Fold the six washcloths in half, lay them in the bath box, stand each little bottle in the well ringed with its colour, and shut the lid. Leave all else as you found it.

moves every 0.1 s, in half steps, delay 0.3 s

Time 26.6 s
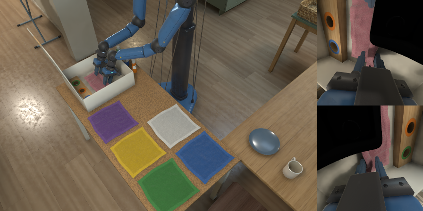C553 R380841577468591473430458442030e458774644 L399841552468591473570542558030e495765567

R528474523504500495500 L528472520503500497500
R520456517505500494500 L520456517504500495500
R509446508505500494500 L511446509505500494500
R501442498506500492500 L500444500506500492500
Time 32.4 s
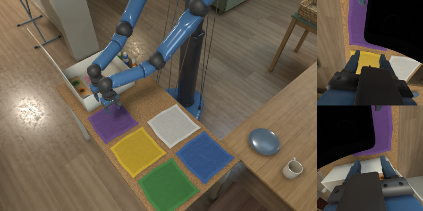C553 R408803491500600500420500440060e445730561 L427803466500600500579500561060e494745510

R501502498 L500502500
R502510501e500510500 L500510500e498510499
R502522501e500524500 L500520500e498522499
R499534502e500534500 L500532500e500534500
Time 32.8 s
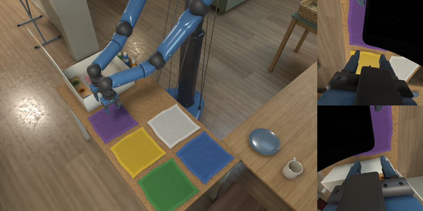C553 R408803491500600500420500440060e445730561 L427803467500600500580500561060e494745510

R498540499e498536499 L500542500e500538500
R500550500e497532497 L500550500e500540500
R500546500e497534497 L500546500e500538500
R500538500e498538499 L502538501e500538500
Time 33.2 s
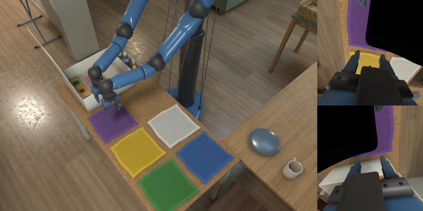C553 R408808491500600500420500440060e445734561 L427807467500600500579500561060e494749510

R502534501e500540500 L502532501e500538500
R502536501e500538500 L502536501e500538500
R502536501e500538500 L500536500e498538499
R500534500e500538500 L500534500e498538499
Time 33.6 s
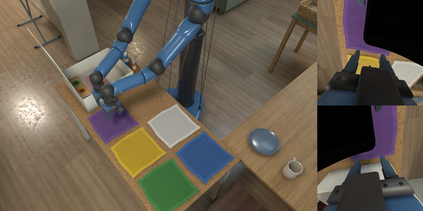C553 R408817491500600500420500440060e445742560 L426817466500600500579500561060e494758510

R500538500e498538499 L500536500e497538500
R500536500e500538500 L500538500e499538502
R500536500e500538500 L500538500e500538500
R500538500e498538499 L500536500e500538500
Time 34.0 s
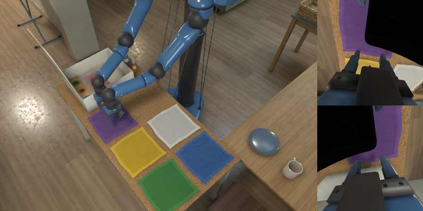C553 R408826491500600500420500440060e445750560 L427826467500600500579500561060e494766510

R500538500e500540500 L502536501e500540500
R502538501e500540500 L500538500e500540500
R502538501e500540500 L500538500e499538502
R500536500e500538500 L500536500e499538502
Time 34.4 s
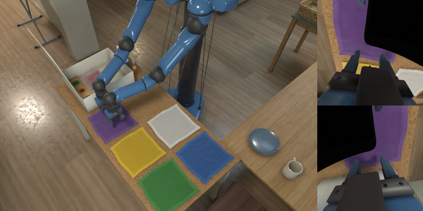C553 R408834491500600500420500440060e445759560 L427834466500600500579500561060e494775510

R500536500e498538499 L502536501e499538502
R500532500e499540502 L502532501e500538500
R500522500e500542503 L500522500e499536502
R500510500e500526503 L500510500e497520500
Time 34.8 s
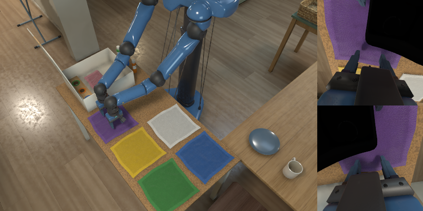C553 R408843491500600500420500440060e445768560 L426843466500600500579500561060e494783510

hold
hold
hold
hold
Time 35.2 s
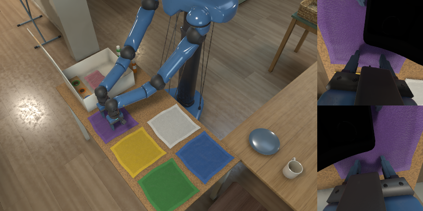C553 R408848491500600500420500440060e445775561 L427848466500600500579500561060e494790510

R500504497 L498506499
R500510494 L498512496498502499500
R498512496501498498500 L500514494
R500512497 L500512497500500500500
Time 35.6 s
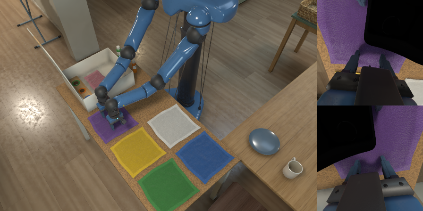C553 R408848491500600500420500440060e445775561 L427848466500600500579500561060e494790510

hold
L500504500
hold
hold
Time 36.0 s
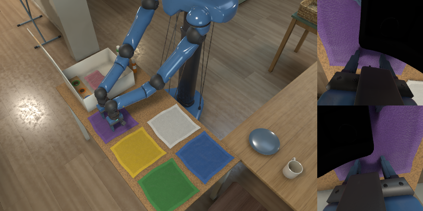C553 R407850490501600501421501439060e443768557 L426851466500600500580500560060e493789510

R502504501500500500497 L500504500500500500497
hold
hold
hold
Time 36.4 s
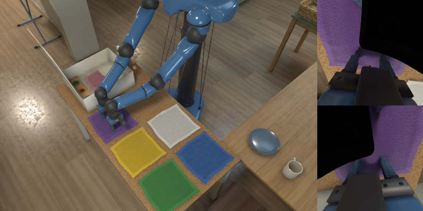C553 R408850490500600500421500439060e443768557 L426851466500600499580500560060e493789509

R502504501500500500497 L501504498501500498497
hold
R500504500500500500497 L500504500500500500497
hold
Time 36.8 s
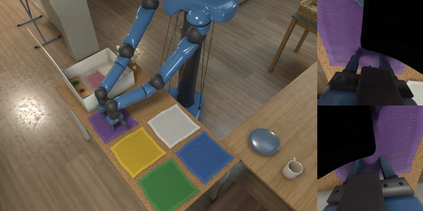C553 R408850490500600500421500439057e443769558 L426851466500600499580500560057e493789509

R502504501501500498497 L500504500500500500497
hold
R500504500500500500497 L500504500500500500497
hold
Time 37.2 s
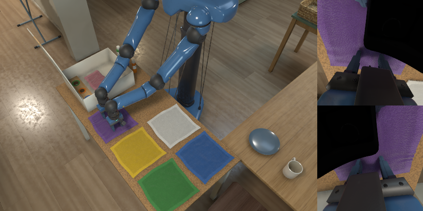C553 R408850490500600500421500439052e444770558 L426851466500600500580500560052e493789509

R502504501500500500497 L503504500500500500497
hold
R502504501501500498497 L500504500501498498497
hold
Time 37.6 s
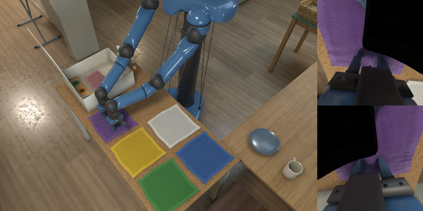C553 R408850490500600500421500439047e443769558 L426851466500600500580500560048e493789509

R502504501500500500497 L500504500500500500497
hold
R502504501500500500497 L503504500500500500497
hold
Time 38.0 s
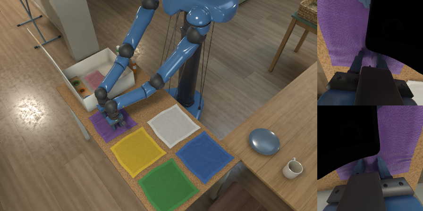C553 R408850490500600500421500439042e443768557 L426851466500600500580500560042e493789509

R500504500501500498497 L502504501501500498497
hold
R502504501500500500497 L500504500500500500497
hold
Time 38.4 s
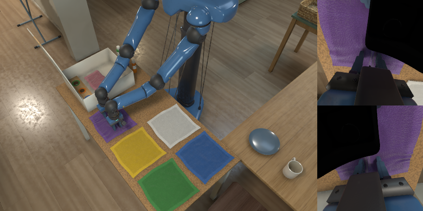C553 R408850490500600500421500439037e444770558 L426851466500600500580500560037e493789509

R500504503500500500497 L502504501500500500497
hold
R502504501501500498497 L501504498500500500497
hold
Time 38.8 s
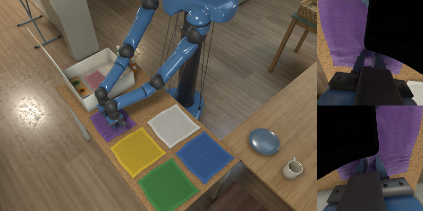C553 R408850490500600500421500439032e444770558 L426851466500600500580500560032e493789509

R499504502500500500497 L500504500501500498497
hold
R500504503500500500497 L502504501500500500497
hold
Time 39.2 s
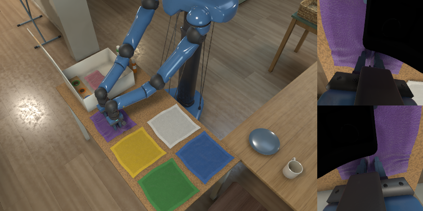C553 R408850490500600500421500439028e443768558 L426851466500600500580500560027e493789509

R502504501501500498497 L502504501500500500497
hold
R500504503500500500497 L501504498501500498497
hold
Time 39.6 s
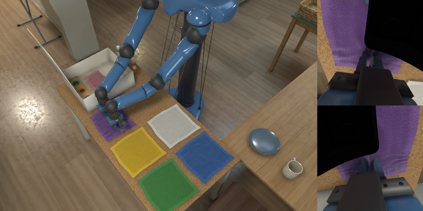C553 R408850490500600500421500439023e444770558 L426851466500600500580500560022e493789509

R499504502500500500497 L500504500500500500497
hold
R499504502500502500497 L502504501498500499497
hold
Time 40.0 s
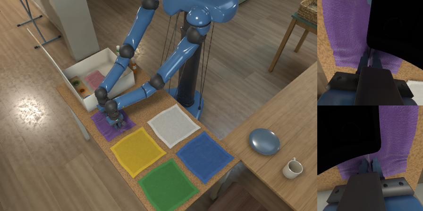C553 R408850490500600499421500439018e444770558 L426851466500600500580500560017e493789509

R500504503501500498497 L502504501501500498497
hold
R499504502502500501497 L501504498500500500497
hold
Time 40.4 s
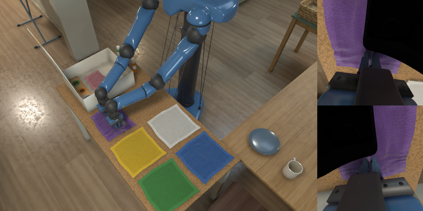C553 R408850490500600499420500439014e444771558 L426851466500600499580500560013e493789509

R500504503
hold
hold
hold
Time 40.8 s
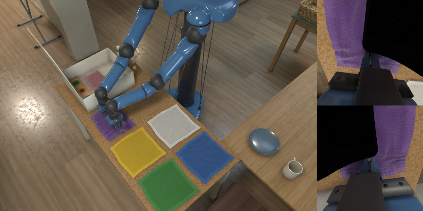C553 R408850490500600500421500439009e443769558 L426850466500600500580500560008e493789509

R500496503e500494500 L503496500e500494500
R500484503e500480500 L503484500e500480500
R499468502e500466500 L501468498e500466500
R500454503e500466503 L500454500e500460500
R500444503e502472507 L502444501e500458500
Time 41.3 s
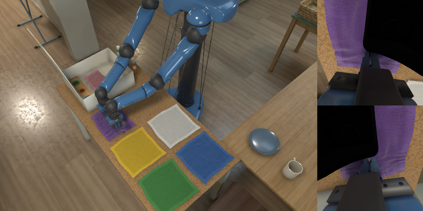C553 R408850490500600500421500439009e444769558 L426850466500600500580500560008e493788509

R500450503e502466504 L502450501e500458500
R499456502e499460502 L501454498e500458500
R499460502e500460500 L501458498e500458500
R499460502e500458500 L501462498e500458500
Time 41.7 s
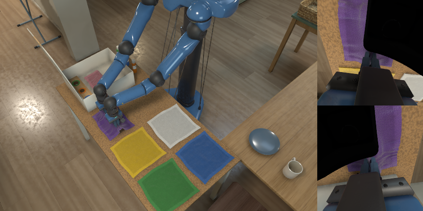C553 R408841490500600500421500439009e444763559 L426841466500600500580500560008e493780509

R500458503e500456500 L500460500e500458500
R500458503e498456499 L500458500e500456500
R502456501e500458500 L501456498e500458500
R500458500e500458500 L503458500e500460500
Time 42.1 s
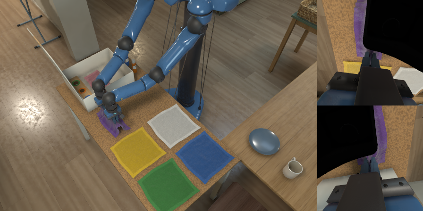C553 R408831490500600500421500439009e444754559 L426831466500600500580500560008e493771509

R499464502e497454497 L501464498e500460500
R499476502e495448493 L500476500e498460499
Re497468495 L500488500
hold
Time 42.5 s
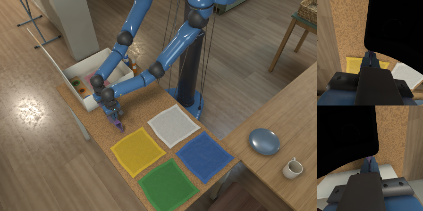C553 R408822490500600500421500439009e444744559 L426822466500600500580500560008e493762509

hold
R500496500
hold
hold
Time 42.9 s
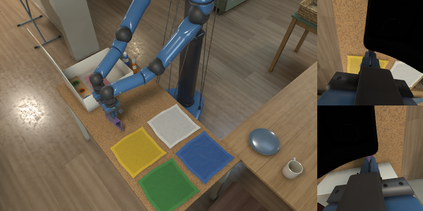C553 R408819490500600500421500439009e444737558 L426819466500600500580500560008e493757509

R499496502500500500497 L503496500500500500497
R500486503497500503497 L504484501497500503500
R502472504495500506500 L506470502495498506500
R505456507494500510500 L506456505492498509500
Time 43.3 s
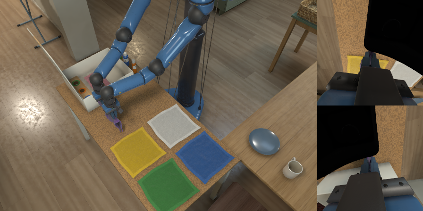C553 R408818490500600500421500439009e444738558 L426819466500600500580500560008e493757509

R507442511491498513500 L509442511490498512500
R510434519489498517500 L513432516487498515500
R512426523486498520500 L514424520484498518497
R507424532486498522497 L511424530483498520500
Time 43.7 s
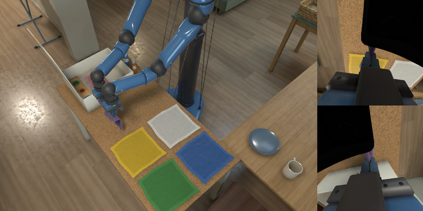C553 R408813490496600496421495439007e447749564 L427813466496600497579505561007e496761512

R501426545486498522500 L505426544484496518500
R492434556485498521500 L496434554484496518500
R480444564485500521500 L485444564483498520500
R467460572489500517500 L473460572486498517500
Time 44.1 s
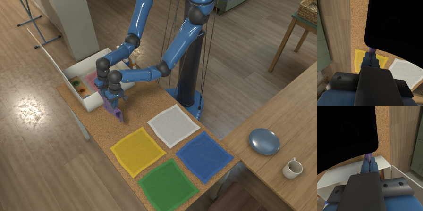C553 R410797495483597486424477439007e454762573 L429797471482597486577523560007e503769518

R458478577492500512500 L463478574491498511500
R451490576496500507500 L453490573494500508500
R446494572498500506500 L448494571495500506500
R442496571496500505500 L444496568
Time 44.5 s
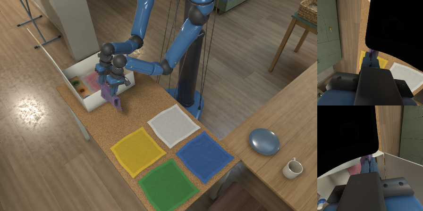C553 R407785509470592475429461442007e457771584 L426785485470592475571539558007e506773527

R442496571496500505500 L443496567496500505500
R440496570 L443496567496500505500
R440498570499502504500 L444498568
R442500571 L444498568497500503500
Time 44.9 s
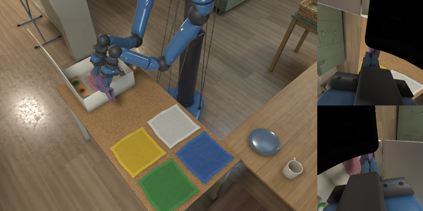C553 R395784524466590471431456443007e455776594 L415784500466590472570544557007e501772534

R442500571 L444502568
R440502570500500503500 L444504568
R440506570 L443504567
R439512566 L441510566
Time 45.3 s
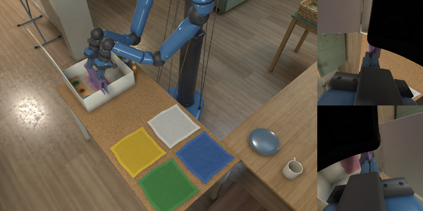C553 R384783538465589470431454444007e451777602 L404783514465589471569546556007e494768540

R438518560 L441518560500498500500
R449538548503502500500 L451540545501500498500
R465566528504502498500 L467566527503500497500
R481582513504500498500 L482584511503500497500
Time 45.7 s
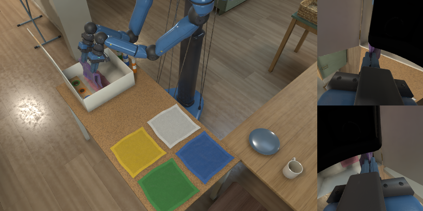C553 R370785554464589470431454444007e447778608 L389785530464589471569546556007e485760547

R490586505504500498500 L495588503503500497500
R496580502503500497500 L500582500
R499572502 L501572498501500498500
R499558502503502500500 L501560498503500497500
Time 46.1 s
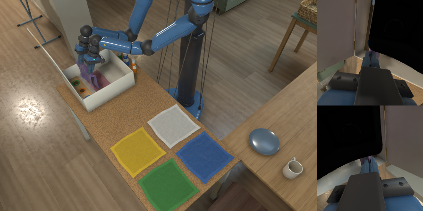C553 R362798561466590472430456443007e446778611 L381798537467590472570543557007e480754550

R497542500503502500500 L500544497
R498524499 L501526496
R500510500 L503510497
hold
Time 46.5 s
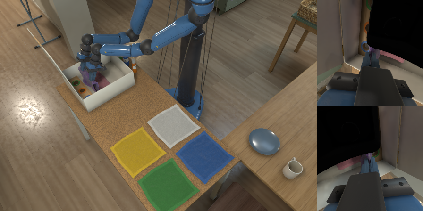C553 R361814561468591474429459442007e449780613 L381814537468591474571541558007e479753550

hold
hold
hold
hold
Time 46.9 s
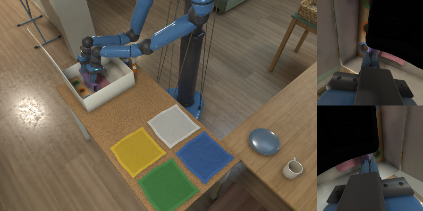C553 R361818561469591474429459442007e449780613 L381817537468591474571541558007e478752549

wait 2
R500504503 L503506500
R503512505 L506514502
R506518508 L509520505
R509524511500500500500 L513526509
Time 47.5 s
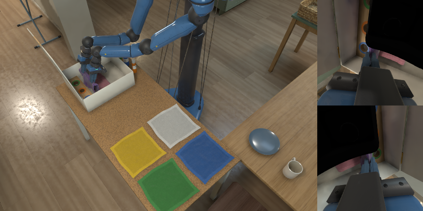C553 R361818561469591474429459442007e449780613 L381817537468591474571541558007e478752549

R514526514 L518530513
R521528518 L523530517
R523526519 L527528518
R524524521 L528526519
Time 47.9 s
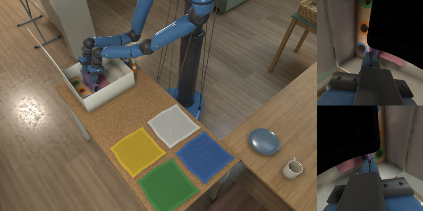C553 R363822563469591474429460442007e451781614 L382821539468591475571541558007e479753550

R524524521 L528528519
R524526521 L527528518
R523524519500500503500 L527528518
R523524519 L528528519499500502500
